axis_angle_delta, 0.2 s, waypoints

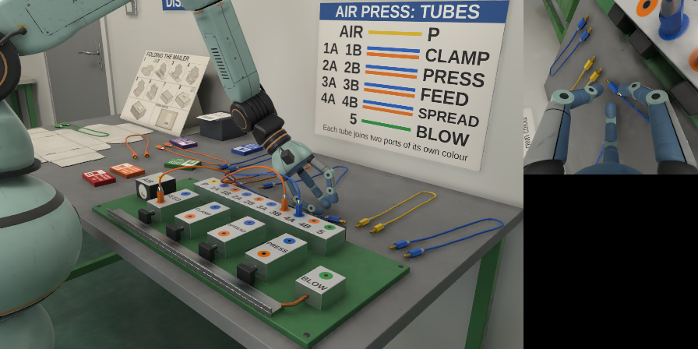R 423 -403 28, 2 -72 -70, -4 70 -72, 27, tips 0 -21 147, 19 11 147, -19 11 147. Base. Camera -382 -778 406, 78 52 -34, 55 -83 0

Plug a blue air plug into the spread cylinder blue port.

position: 0.2 -1.0 -1.3; rotation: -0.37 -0.25 -0.89 1.1; gripper: 2.7; thumb: 0.0 0.1 0.0; index: 0.0 0.0 0.0; middle: 0.0 0.0 0.0
base: 0.0 0.0 0.0
